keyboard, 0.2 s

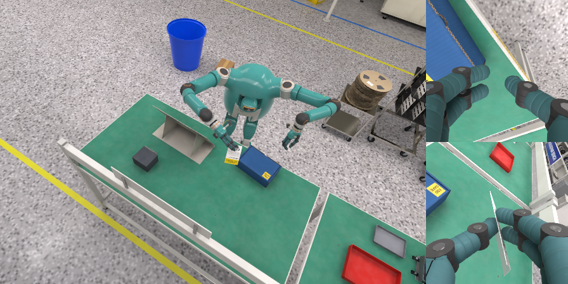R 234 1110 773, 72 42 -55, -20 -63 -75, 0, tips 0 -5 144, 12 6 145, -12 11 146. L 619 1267 911, -2 99 -15, 94 7 33, 16, tips 0 17 146, 12 -16 146, -12 -16 147. Base. Camera 1464, 8 81 58, 99 -10 0

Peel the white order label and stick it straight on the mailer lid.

R> d31 f16 w12 e5 l1 L> a4 f2 s26 i1
